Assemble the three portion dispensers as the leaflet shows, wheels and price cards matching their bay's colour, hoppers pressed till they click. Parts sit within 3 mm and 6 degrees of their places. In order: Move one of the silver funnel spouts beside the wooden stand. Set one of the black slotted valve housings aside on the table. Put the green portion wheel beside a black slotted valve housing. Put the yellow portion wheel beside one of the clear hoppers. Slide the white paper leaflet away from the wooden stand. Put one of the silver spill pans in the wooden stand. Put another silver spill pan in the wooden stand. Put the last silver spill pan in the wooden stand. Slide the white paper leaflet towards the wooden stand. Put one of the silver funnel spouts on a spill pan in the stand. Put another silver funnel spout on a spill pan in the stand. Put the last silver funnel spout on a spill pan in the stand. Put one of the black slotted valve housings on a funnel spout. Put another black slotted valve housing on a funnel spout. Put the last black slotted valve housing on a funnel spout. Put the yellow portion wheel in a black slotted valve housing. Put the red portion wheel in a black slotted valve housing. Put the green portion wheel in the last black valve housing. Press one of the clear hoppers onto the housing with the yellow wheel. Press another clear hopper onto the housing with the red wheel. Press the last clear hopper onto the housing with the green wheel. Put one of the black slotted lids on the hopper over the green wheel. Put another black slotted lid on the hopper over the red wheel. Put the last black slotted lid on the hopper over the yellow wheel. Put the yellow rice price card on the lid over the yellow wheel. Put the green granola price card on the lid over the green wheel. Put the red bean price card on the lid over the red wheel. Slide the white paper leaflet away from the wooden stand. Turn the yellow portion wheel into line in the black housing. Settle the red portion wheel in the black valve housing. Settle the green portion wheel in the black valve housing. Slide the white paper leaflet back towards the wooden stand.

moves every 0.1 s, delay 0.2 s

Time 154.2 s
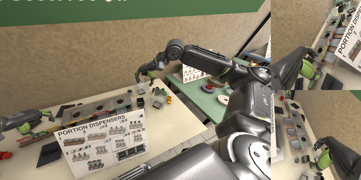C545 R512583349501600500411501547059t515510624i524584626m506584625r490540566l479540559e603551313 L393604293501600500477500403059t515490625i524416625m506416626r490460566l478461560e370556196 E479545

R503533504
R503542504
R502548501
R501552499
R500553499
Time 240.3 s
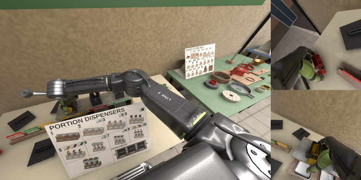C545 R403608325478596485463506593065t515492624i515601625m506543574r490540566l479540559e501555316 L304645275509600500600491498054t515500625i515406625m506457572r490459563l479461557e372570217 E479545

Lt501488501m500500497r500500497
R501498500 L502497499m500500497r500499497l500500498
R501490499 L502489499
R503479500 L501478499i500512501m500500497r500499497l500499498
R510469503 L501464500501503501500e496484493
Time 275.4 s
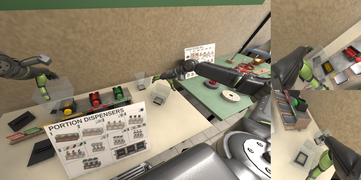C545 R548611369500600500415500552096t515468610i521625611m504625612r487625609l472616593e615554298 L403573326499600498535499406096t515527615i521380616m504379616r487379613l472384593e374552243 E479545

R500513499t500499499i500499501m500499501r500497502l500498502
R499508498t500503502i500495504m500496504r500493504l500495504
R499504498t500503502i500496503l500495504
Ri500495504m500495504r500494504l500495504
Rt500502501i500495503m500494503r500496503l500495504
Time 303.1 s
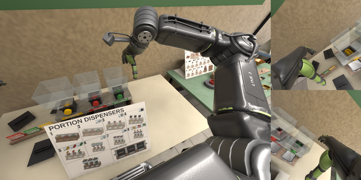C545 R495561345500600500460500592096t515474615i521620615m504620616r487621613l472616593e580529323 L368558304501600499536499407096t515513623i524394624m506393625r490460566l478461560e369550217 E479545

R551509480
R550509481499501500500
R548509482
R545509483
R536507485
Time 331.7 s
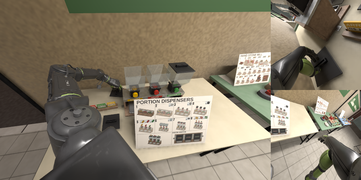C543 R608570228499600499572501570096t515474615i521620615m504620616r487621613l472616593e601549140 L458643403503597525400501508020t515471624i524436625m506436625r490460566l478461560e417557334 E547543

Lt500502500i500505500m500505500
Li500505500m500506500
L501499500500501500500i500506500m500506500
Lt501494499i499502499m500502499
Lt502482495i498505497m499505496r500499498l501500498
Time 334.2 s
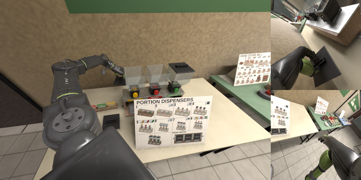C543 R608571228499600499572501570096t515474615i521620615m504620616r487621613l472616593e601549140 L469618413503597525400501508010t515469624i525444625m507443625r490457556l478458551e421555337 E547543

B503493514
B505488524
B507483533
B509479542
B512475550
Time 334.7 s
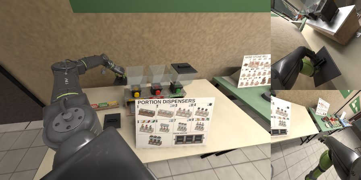C543 R608571228500600499572501570096t515474615i521620615m504620616r487621613l472616593e602549139 L469618413503597525400501508010t515469624i525444625m507443625r490457556l478458551e422555336 E547543

B514472558
B515469564
B516466570
B517464575
B518463577
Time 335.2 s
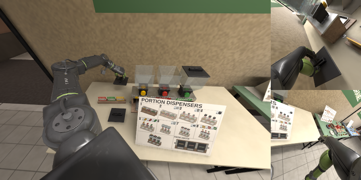C543 R608571228499600500572501570096t515474615i521620615m504620616r487621613l472616593e601549140 L469618413503597525400501508010t515469624i525444625m507443625r490457556l478458551e421555337 E547543

B519463579
B519463579
B519462579
B518463576
B518464575
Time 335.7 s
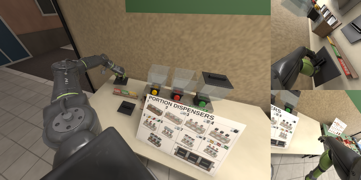C543 R608571229499600500572501570096t515474615i521620615m504620616r487621613l472616593e601549140 L468618413503597525400501508010t515469624i525444625m507443625r490457556l478458551e421555337 E547543

B516466570
B514469564
B513472558
B512476550
Lt504473490 B510480542
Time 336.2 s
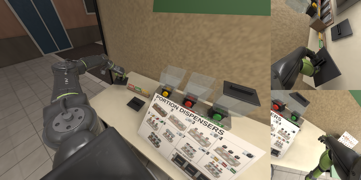C543 R607571229499600500572501570096t515474615i521620615m504620616r487621613l472616593e601549140 L468618413503597525400501508010t515469624i525444625m507443625r490457556l478458551e421555337 E547543

B507484533
B505488524
B503493514
hold
hold
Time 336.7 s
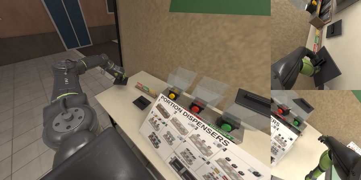C543 R607571229499600499572501570096t515474615i521620615m504620616r487621613l472616593e601549140 L468618413503597525400501508010t515469624i525444625m507443625r490457556l478458551e420555337 E547543

L499490500 B500500500
L500478499500499500500
L501464499500497500500
L502454498500496500500
L504447496500494500500
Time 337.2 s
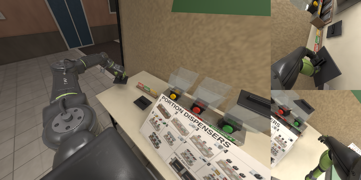C543 R608571228499600499572501570096t515474615i521620615m504620616r487621613l472616593e601549139 L469614413503597525400502508010t515469624i525444625m507443625r490457556l478458551e420554336 E547543

L509447494500492500500
L520452488500492500500
L532460481500492500500
L539467476500492500500
L543471473500492500500
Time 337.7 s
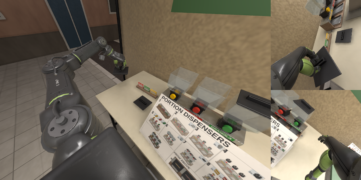C543 R608571228499600499572501570096t515474615i521620615m504620616r487621613l472616593e601549140 L473588410500597526400502496010t515469624i525444625m507443625r490457556l478458551e417552334 E547543

L544474472500493500500
L543474473500493500500
L543474473499493500500
L543474473499493499500e519489511
L543475473500493499500e522485512
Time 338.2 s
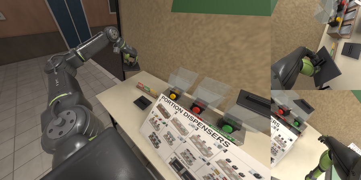C543 R608571229499600499572501570096t515474615i521620615m504620616r487621613l472616593e601549140 L495572397496597526402501482010t515469624i525444625m507443625r490457556l478458551e420550336 E547543

L544476472500492500500
L544479472500492500500
L545480471500493500500
L545481471500493500500
L545483471500493500500e540478508
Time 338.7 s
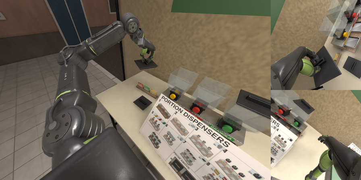C543 R608571229499600499572501570096t515474615i521620615m504620616r487621613l472616593e601549140 L519560382492597524405501468010t515469624i525444625m507443625r490457556l478458551e433543344 E547543

L546486471500492500500
L545487471500492499500
L546489469500493499500
L545491470500493500500
L546494470500493500500e551481492
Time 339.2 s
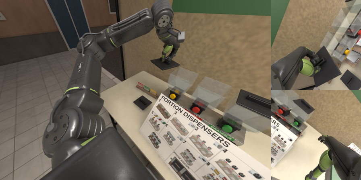C543 R607571229499600499572501570096t515474615i521620615m504620616r487621613l472616593e601549140 L544552367489597523411500455010t515469624i525444625m507443625r490457556l478458551e456532348 E547543

L546495470500493500500e550482488
L545496470500493500500e551485484
L545497470500493500500e551488480
L545497471500493499500e552490476
L544499471500493499500e550493473
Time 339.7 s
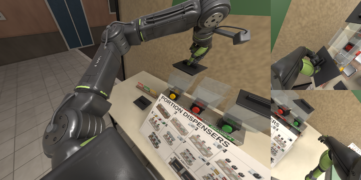C543 R607571228499600499572501570096t515474615i521620615m504620616r487621613l472616593e601549140 L569549350485597521418499443010t515469624i525444625m507443625r490457556l478458551e484523343 E547543

L540508474500494500500
L534517478501495500500
L521523486501496499500
L508523494
L500518499
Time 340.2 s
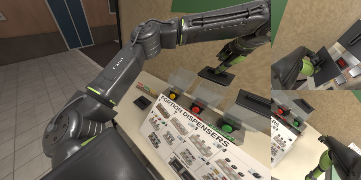C543 R607571229499600500572501570096t515474615i521620615m504620616r487621613l472616593e600549140 L593553336482596519426499433010t515469624i525444625m507443625r490457556l478458551e510521330 E547543

L498510501
L498503500
hold
hold
hold
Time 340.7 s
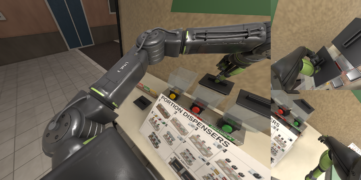C543 R607571229499600500572501570096t515474615i521620615m504620616r487621613l472616593e600549140 L595561334482597519427500432010t515469624i525444625m507444625r490457556l478458551e512525330 E547543

hold
L498499501
hold
hold
Lt503472489
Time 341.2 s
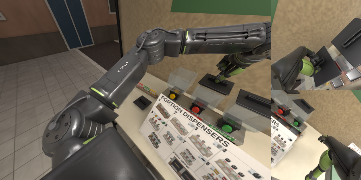C543 R607571229499600500572501570096t515474615i521620615m504620616r487621613l472616593e600549140 L595561334482597519427500432010t515469624i525444625m507444625r490457556l478458551e512525330 E547543

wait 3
L497499500
L496499500
hold
hold
L499503500
L499508499500499500500
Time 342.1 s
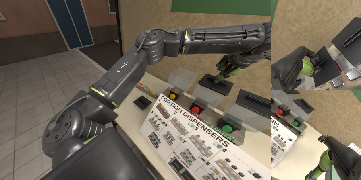C543 R607571229499600500572501570096t515474615i521620615m504620616r487621613l472616593e600549140 L595561334482597519427500432010t515469624i525444625m507443625r490457556l478458551e511525330 E547543

L499509499
L498506499
hold
hold
hold
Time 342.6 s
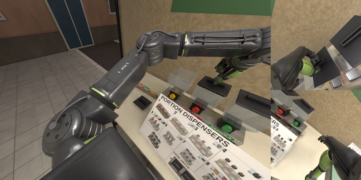C543 R607571229499600500572501570096t515474615i521620615m504620616r487621613l472616593e600549140 L595564334482597519427500431010t514468624i525444625m507443625r490457556l478458551e512526331 E547543

hold
hold
hold
L498498500e501496498
L499493499
L499490499501501499500
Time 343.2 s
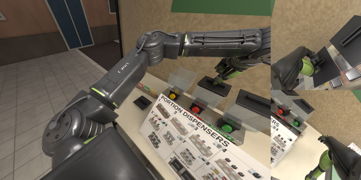C543 R607571229499600500572501570096t515474615i521620615m504620616r487621613l472616593e600549140 L595564334482597519427500431010t514469624i525444625m507443625r490457556l478458551e512526331 E547543

L499491499
hold
L499497499500500499500
L499498500
Lt505472489
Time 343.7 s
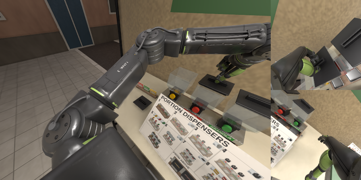C543 R607571229499600500572501570096t515474615i521620615m504620616r487621613l472616593e600549140 L595561334483597520427501432010t514469624i525444625m507443625r490457556l478458551e512525330 E547543

hold
hold
hold
L497500501500500498500
L496502501500500497500
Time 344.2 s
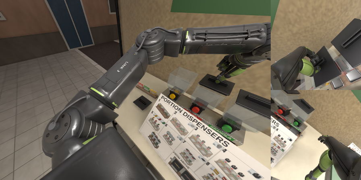C543 R607571229499600500572501570096t515474615i521620615m504620616r487621613l472616593e600549140 L595561334483597520427501432010t515469624i525444625m507443625r490457556l478458551e512524330 E547543

L496505501500500497500
L497507500
L497506500
L498504499
L498502499
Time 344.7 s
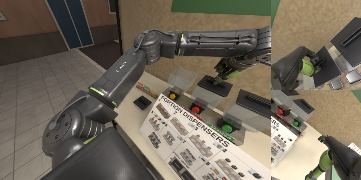C543 R607571229499600500572501570096t515474615i521620615m504620616r487621613l472616593e600549140 L595564334487597520427504432010t515469624i525444625m507443625r490457556l478458551e510526332 E547543

hold
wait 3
Lt502485496i498507498m499507497
Lt501500500i500501500m500501500
Lt500502500i500498500m500498500
Lt500504500i500496500m500496500
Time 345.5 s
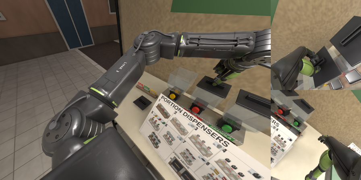C543 R607571229499600500572501570096t515474615i521620615m504620616r487621613l472616593e600549140 L595565334487597520427504432011t515470624i525443625m506443626r490457556l478458551e510527333 E547543

Lt500505499i500492499m500491499r500501502l500501501
Lt500504500i499492500m500491500r500504504l501503503
Lt499500500i499495500m500495500r500501505l500501504
Lt500498500r500501503l501501503
Lr500499505l501501506
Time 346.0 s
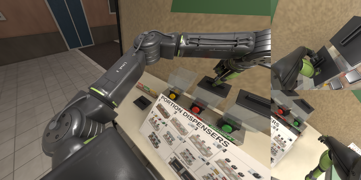C543 R607571229499600500572501570096t515474615i521620615m504620616r487621613l472616593e600549140 L595565334487597520427504432026t515475624i524435625m507434625r490459559l478460553e510527333 E547543

hold
hold
L498490501r500500502
L497480501r500501501
L489473504499500499500r500501501
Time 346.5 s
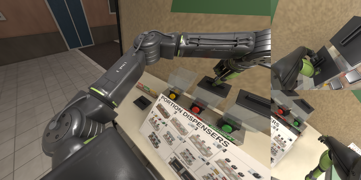C543 R607571229499600500572501570096t515474615i521620615m504620616r487621613l472616593e600549140 L595565334487597520427504432024t515473624i524434625m507433625r490459564l479461559e510527333 E547543

L478474510t500501500i500498500m500499500r500501501
L464485518499500499500e467493517
L454498523498500499500i500499500e456500524
L450505524497500499500e452507525
L451506524497500499500e451509521
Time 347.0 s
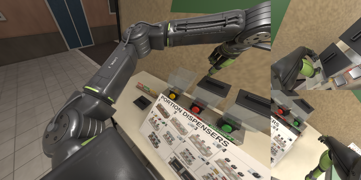C543 R607571229499600500572501570096t515474615i521620615m504620616r487621613l472616593e600549140 L583554340488598519427504432026t515474624i524432625m507433625r490460566l479461559e501522336 E547543

L452506523498500499500
L451505523498500499500
L451505523498500499500
L451505524497500499500
L451505524497500499500
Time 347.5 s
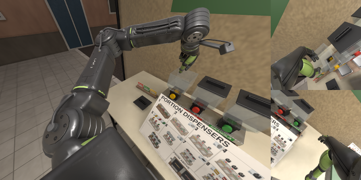C543 R607571228499600500572501570096t515474615i521620615m504620616r487621613l472616593e600549140 L557558352491599514427503432026t515474624i524433625m507432625r490460566l479461559e473528347 E547543

L452505523498500499500
L452507523498500499500e451515494
L452510523498500499500e451515490
L456517521497500499500
L461527518497500499500
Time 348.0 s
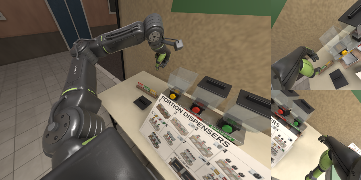C543 R608571229499600500572501570096t515474615i521620615m504620616r487621613l472616593e601549140 L529563366494599510427502432026t515474624i524433625m507432625r490460566l479461559e440539346 E547543

L470537514498500498500
L479545510498500498500
L488549505497500499500
L495551502498500499500
L499551500498500499500
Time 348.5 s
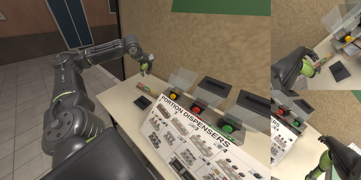C543 R608571229499600500572501570096t515474615i521620615m504620616r487621613l472616593e601549140 L515581373497600505427501432026t515474624i524433625m507432625r490460566l479461559e425548340 E547543

L500552499498500498500
L499553499498500498500
L499551500
L500549500499500499500
L500546499499500499500
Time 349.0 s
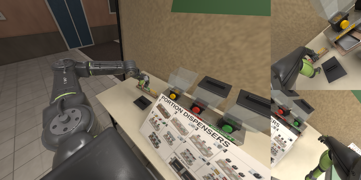C543 R608571229499600500572501570096t515474615i521620615m504620616r487621613l472616593e601549140 L514611373499600500427500432026t515474624i524433625m507432625r490460566l479461559e422553338 E547543

L500537499e508503506
L499527499
L500516500
L499509499
L500503500
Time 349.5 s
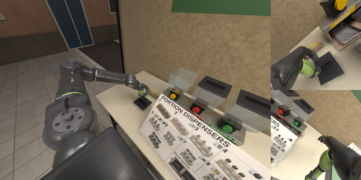C543 R608571229499600500572501570096t515474615i521620615m504620616r487621613l472616593e601549140 L514632373500600500427500432026t515474624i524433625m507432625r490460566l479461559e426556340 E547543

L500500500
hold
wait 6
L501499499
hold
L501499499
